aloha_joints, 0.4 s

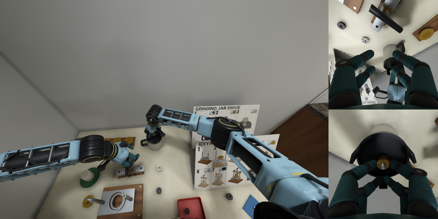R joints 63 8 -84 68 -120 71 113, 524 31 126, 16 13 -98, -63 78 0, 18, tips 19 -17 131, 19 17 130, -19 6 130, -19 -5 130. L joints 76 66 -103 137 56 -55 -64, 362 128 201, 25 -33 -91, 80 60 0, 34, tips 18 25 131, 19 -25 131, -19 -25 131, -19 25 131. Torso joints 812. Base. Head -6 46. Camera 134 -6 734, 69 -7 -72, -10 -99 0
[1.324, 1.158, -1.796, 2.398, 0.976, -0.954, -1.124, 0.31, 0.018, 0.025, 0.131, 0.019, -0.025, 0.131, -0.019, -0.025, 0.131, -0.019, 0.025, 0.131, 1.103, 0.137, -1.473, 1.179, -2.089, 1.232, 1.964, 0.16, 0.019, -0.017, 0.131, 0.019, 0.017, 0.130, -0.019, 0.006, 0.130, -0.019, -0.005, 0.130, 0.812, 0.000, 0.000, 0.000, -0.101, 0.798]

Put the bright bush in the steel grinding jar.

[1.297, 1.317, -1.807, 2.426, 0.945, -0.842, -1.178, 0.31, 0.018, 0.025, 0.131, 0.019, -0.025, 0.131, -0.019, -0.025, 0.131, -0.019, 0.025, 0.131, 1.101, 0.134, -1.473, 1.173, -2.089, 1.228, 1.961, 0.03, 0.019, -0.009, 0.128, 0.019, 0.005, 0.127, -0.019, -0.005, 0.125, -0.019, 0.005, 0.125, 0.812, 0.000, 0.000, 0.000, -0.101, 0.798]
